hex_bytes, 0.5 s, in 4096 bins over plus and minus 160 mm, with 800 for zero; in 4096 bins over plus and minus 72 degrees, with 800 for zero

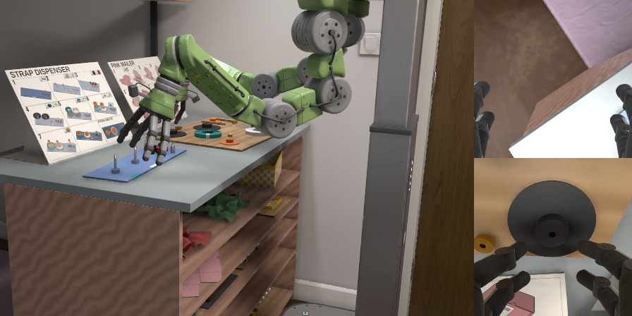R -248 388 2107, -32 94 12, -36 0 -93, 51, tips 18 -34 146, 18 34 147, -18 34 147, -18 -34 146. L -226 316 1329, -38 91 -17, -56 -8 83, 126, tips 18 74 147, 18 -74 147, -18 -74 147, -18 74 147. Base. Camera 449, 1 24 97, 100 -3 0

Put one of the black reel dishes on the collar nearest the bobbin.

8627FD912800800800A4F80082A7FE8007D48018007CE80080082B7FC800800800800800800000800800800800800800800800800800800800800800800
